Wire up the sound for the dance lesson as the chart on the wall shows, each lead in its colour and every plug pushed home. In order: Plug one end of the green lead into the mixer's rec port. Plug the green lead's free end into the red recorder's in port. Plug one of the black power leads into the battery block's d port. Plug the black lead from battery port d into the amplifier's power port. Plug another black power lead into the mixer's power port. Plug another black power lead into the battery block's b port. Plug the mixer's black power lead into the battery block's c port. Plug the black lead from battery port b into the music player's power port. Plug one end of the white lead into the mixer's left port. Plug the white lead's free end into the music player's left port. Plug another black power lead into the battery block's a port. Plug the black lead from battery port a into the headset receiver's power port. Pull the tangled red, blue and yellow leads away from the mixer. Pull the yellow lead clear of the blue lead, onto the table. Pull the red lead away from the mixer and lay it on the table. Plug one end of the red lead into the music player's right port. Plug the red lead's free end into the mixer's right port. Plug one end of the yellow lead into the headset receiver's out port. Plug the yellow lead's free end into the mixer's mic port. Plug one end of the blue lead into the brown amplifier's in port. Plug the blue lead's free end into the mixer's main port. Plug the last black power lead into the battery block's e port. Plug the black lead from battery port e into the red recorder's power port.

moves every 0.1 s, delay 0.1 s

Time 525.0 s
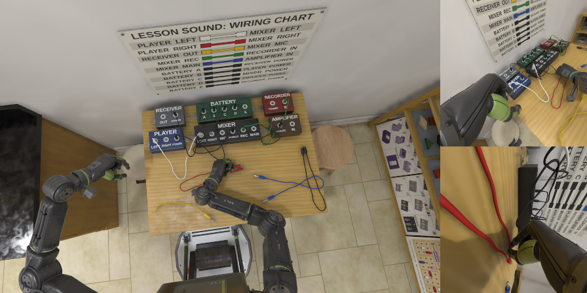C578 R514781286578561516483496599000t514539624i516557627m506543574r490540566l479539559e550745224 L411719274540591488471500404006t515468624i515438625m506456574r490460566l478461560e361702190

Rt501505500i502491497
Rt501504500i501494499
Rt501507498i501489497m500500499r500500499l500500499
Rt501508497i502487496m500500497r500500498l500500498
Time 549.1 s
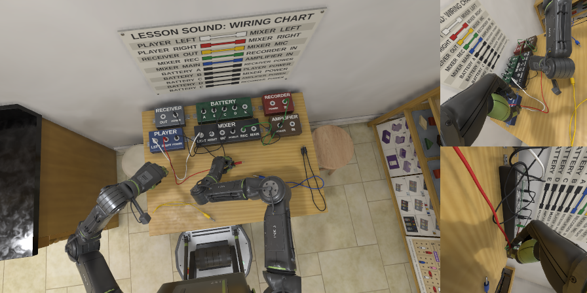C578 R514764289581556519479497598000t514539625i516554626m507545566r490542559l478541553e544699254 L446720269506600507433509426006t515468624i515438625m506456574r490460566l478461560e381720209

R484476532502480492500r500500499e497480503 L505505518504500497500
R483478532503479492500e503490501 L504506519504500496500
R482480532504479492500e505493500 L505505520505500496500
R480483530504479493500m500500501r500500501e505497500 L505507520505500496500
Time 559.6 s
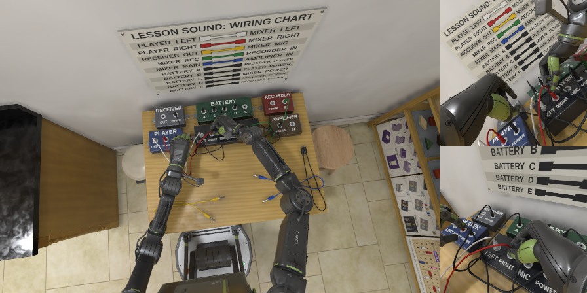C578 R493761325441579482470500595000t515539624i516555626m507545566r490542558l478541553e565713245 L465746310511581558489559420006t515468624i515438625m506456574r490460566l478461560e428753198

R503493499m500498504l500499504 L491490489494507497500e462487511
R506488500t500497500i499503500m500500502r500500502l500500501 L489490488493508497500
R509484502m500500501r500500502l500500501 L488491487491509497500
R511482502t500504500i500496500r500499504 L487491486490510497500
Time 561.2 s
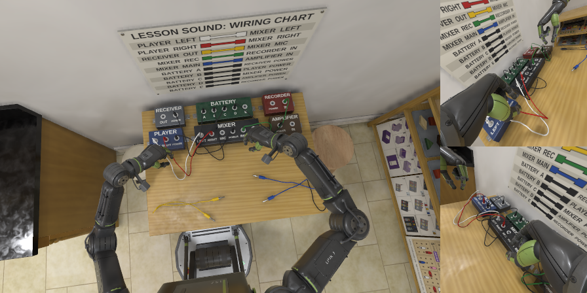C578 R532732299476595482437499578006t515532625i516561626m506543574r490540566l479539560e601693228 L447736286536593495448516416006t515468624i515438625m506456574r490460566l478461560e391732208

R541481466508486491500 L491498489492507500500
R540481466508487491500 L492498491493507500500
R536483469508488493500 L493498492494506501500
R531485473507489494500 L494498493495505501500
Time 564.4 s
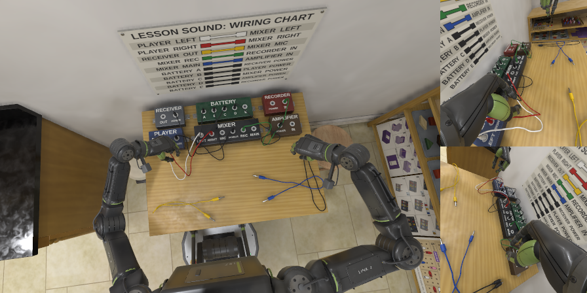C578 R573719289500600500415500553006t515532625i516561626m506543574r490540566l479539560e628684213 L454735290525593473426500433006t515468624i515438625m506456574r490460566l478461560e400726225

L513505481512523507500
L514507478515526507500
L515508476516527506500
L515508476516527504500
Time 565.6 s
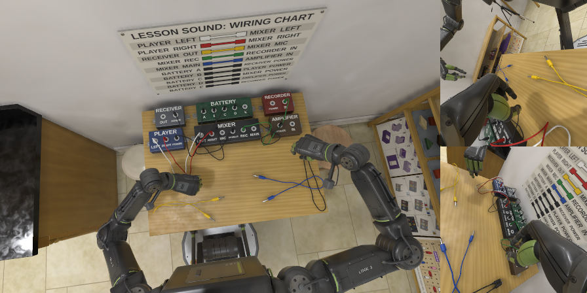C578 R573719289500600500415500553006t515532625i516561626m506543574r490540566l479539560e628684213 L472748264519593532411502546006t515468624i515438625m506456574r490460566l478461560e399735214

L511515479513527488500
L511516480512528487500
L511518480511528487500
L511519481510527486500e510513489
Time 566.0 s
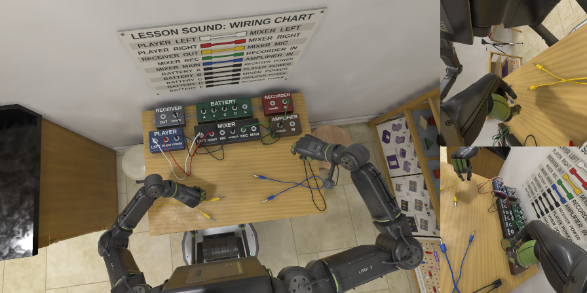C578 R573719289500600500415500553006t515532625i516561626m506543574r490540566l479539560e628684213 L479754256549580535438504578006t515468624i515438625m506456574r490460566l478461560e399740207

L509520483507523487500
L507519486505519489500
L506518490503515491500
L504517492502511493500
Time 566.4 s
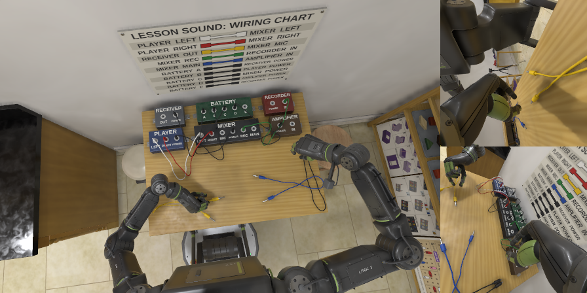C578 R573719289500600500415500553006t515532625i516561626m506543574r490540566l479539560e628684213 L484763249572566523467504594006t515468624i515438625m506456574r490460566l478461560e403745203

L502515495501507496500
L501512497501504498500
L500506498
hold
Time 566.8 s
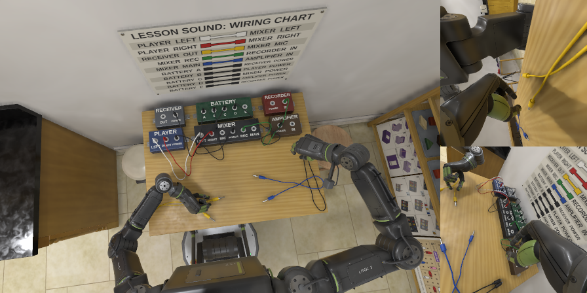C578 R573719289500600500415500553006t515532625i516561626m506543574r490540566l479539560e628684213 L485769247577561517476504597006t515468624i515438625m506456574r490460566l478461560e405747202

hold
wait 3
L499499500
hold
L499499500
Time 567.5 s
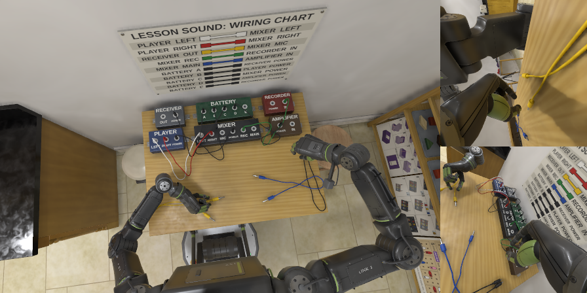C578 R573719289500600500415500553006t515532625i516561626m506543574r490540566l479539560e628684213 L485769247577561517476503597006t515468624i515438625m506456574r490460566l478461560e405747202

hold
hold
L500505499
L500512498
L500517498
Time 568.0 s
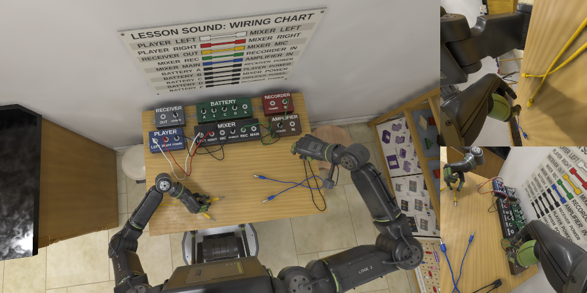C578 R573719289500600500415500553006t515532625i516561626m506543574r490540566l479539560e628684213 L485770247577561517476503597006t515468624i515438625m506456574r490460566l478461560e406747202

L500518499
L499516499
L499511499
L499508499
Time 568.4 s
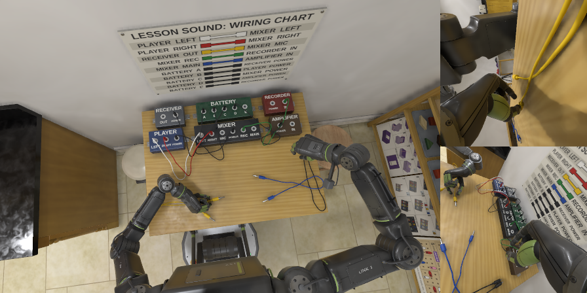C578 R573719289500600500415500553006t515532625i516561626m506543574r490540566l479539560e628684213 L485778247577561517476504597006t515468624i515438625m506456574r490460566l478461560e407748201

L499506499
L499505499
hold
L500501499
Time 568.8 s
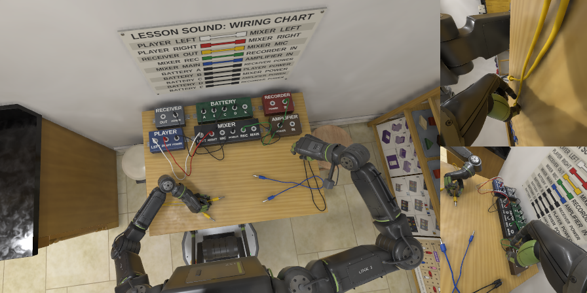C578 R573719289500600500415500553006t515532625i516561626m506543574r490540566l479539560e628684213 L485781247577561517476503597006t514468624i515438625m506456574r490460566l478461560e408749200

hold
Lt502501501
hold
Lt502496500i501505500
Lt502495500
Lt502494500i501506500
L499501499t501495500i501507500
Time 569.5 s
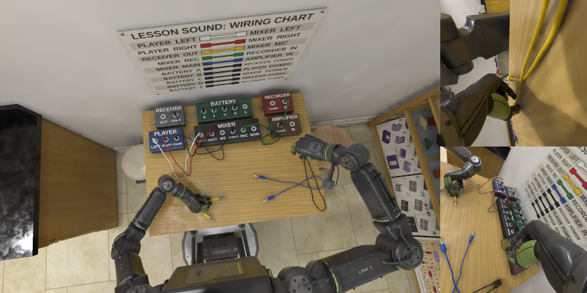C578 R573719289500600500415500553006t515532625i516561626m506543574r490540566l479539560e628684213 L485781247577561517476503597003t514466624i515439626m506456574r490460566l478461560e408749200

Lt501495500i501507500
Lt501495500i501509499
Lt501495500i502510498
Lt501493499i502510497
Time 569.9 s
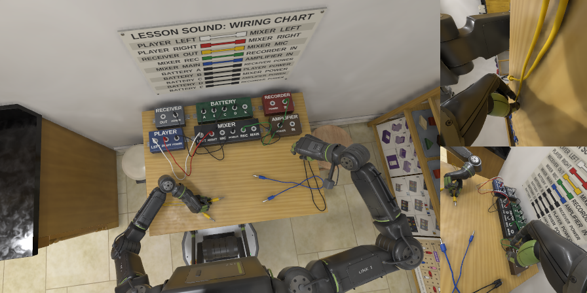C578 R573719289500600500415500553006t515532625i516561626m506543574r490540566l479539560e628684213 L485781247577561517476504597000t514460625i516443627m506456574r490460566l478461560e408749200

Lt501494499
Lt501496498l501500499
Lt501491496i502512496m500500498r500500498l501499498
Li502513496m500500497r500500497l501500497
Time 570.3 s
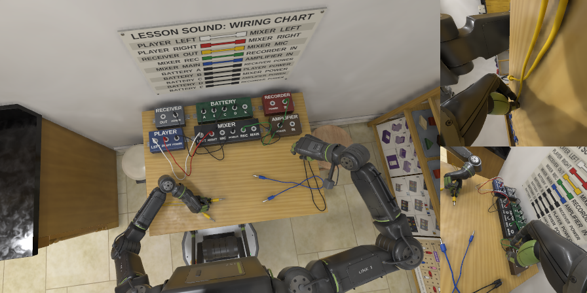C578 R573719289500600500415500553006t515532625i516561626m506543574r490540566l479539560e628684213 L485781247577561517476503597000t514460625i516445626m506456574r490460566l479461560e408749200

Lt501488496i502513496m500500497
Lt501487496i502514495m500500497r500500497l500500497
Lt501489497i502511496m500500497r500500497
Lm500500497
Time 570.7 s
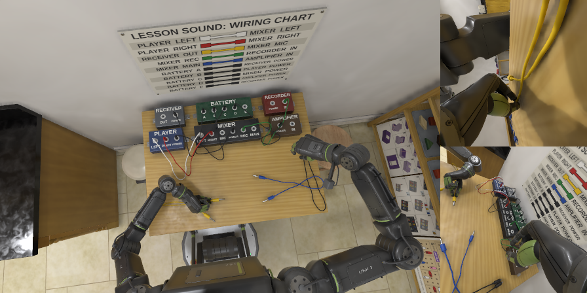C578 R573719289500600500415500553006t515532625i516561626m506543574r490540566l479539560e628684213 L485781247577561517476504597000t514460625i516446626m506456571r491460563l479461557e408749200

Li502512496r499499498l500499499
hold
L499498499
L499495499
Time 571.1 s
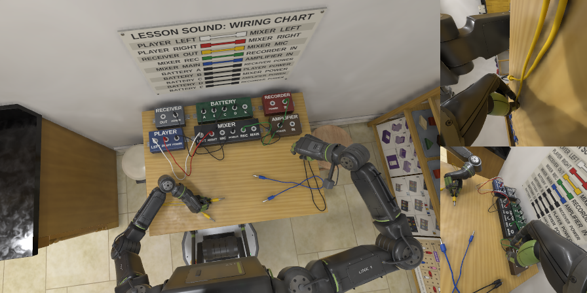C578 R573719289500600500415500553006t515532625i516561626m506543574r490540566l479539560e628684213 L485781247577561517476504597000t514459625i516445627m506456568r490459560l479460555e408749200

L499490499
L498486500m500500499
L497481501500498499500t501492497i502512496r500499499l500500499
L496476502501496499500m500500498r500499498
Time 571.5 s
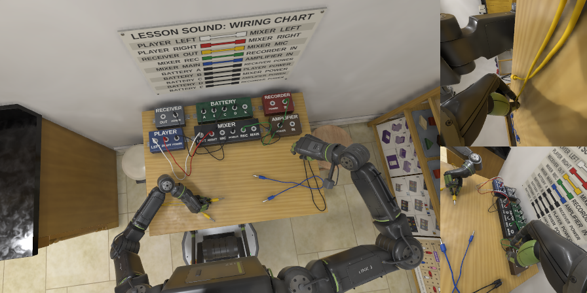C578 R573719289500600500415500553006t515532625i516561626m506543574r490540566l479539560e628684213 L485777247577561517476503597000t514459625i516445627m506456568r490459560l478460555e407748201

L493471504501493498500
L489466507501490497500t501491497i502513496l501499499
L484464510502486496500
L480464513504482496500i502512496m500500499
